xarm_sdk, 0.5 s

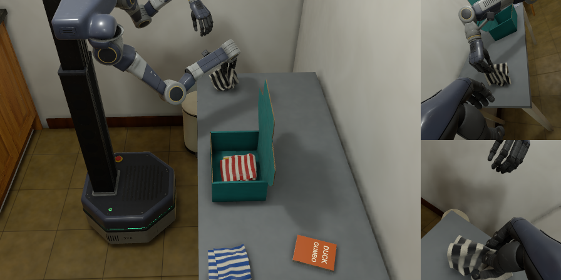R 523 96 909, 0 12 -99, 2 99 12, 1, tips 15 37 126, 21 53 126, 4 52 127, -13 47 122, -27 48 109. L 415 302 999, 3 -5 -100, -50 86 -6, 47, tips 16 -16 125, 21 -77 125, 4 -77 125, -13 -78 122, -28 -80 109. Base. Camera 399 -1558 2044, 3 72 -69, 100 -4 0
right.set_servo_cartesian([523.2, 96.3, 908.7, 173.3, 0.0, 178.6])
right.set_gripper_position(6)
right.move_thumb(15.1, 37.1, 125.8)
right.move_index(20.9, 53.4, 126.4)
right.move_middle(4.2, 52.1, 127.3)
right.move_ring(-13.0, 47.2, 121.7)
right.move_little(-27.2, 48.5, 109.3)
left.set_servo_cartesian([414.9, 301.6, 999.1, -176.5, -0.3, -149.7])
left.set_gripper_position(414)
left.move_thumb(15.8, -15.6, 124.7)
left.move_index(20.8, -77.4, 125.1)
left.move_middle(3.6, -77.3, 125.0)
left.move_ring(-12.6, -78.2, 121.6)
left.move_little(-27.9, -80.1, 108.9)
base.move(0.0, 0.0, 0.0)

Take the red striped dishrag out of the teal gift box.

right.set_servo_cartesian([524.5, 57.0, 862.4, 169.9, -0.1, 178.7])
right.set_gripper_position(0)
right.move_thumb(17.3, 61.2, 116.9)
right.move_index(19.9, 40.2, 121.2)
right.move_middle(4.9, 43.0, 122.2)
right.move_ring(-12.9, 47.7, 121.6)
right.move_little(-27.1, 49.2, 109.2)
left.set_servo_cartesian([414.8, 301.4, 999.2, -176.6, -0.2, -149.7])
left.move_thumb(16.2, -15.0, 124.7)
left.move_index(20.7, -76.7, 125.1)
left.move_middle(3.5, -77.3, 125.1)
left.move_ring(-12.6, -77.8, 121.7)
left.move_little(-27.8, -79.8, 108.9)
base.move(0.0, -0.1, 0.0)
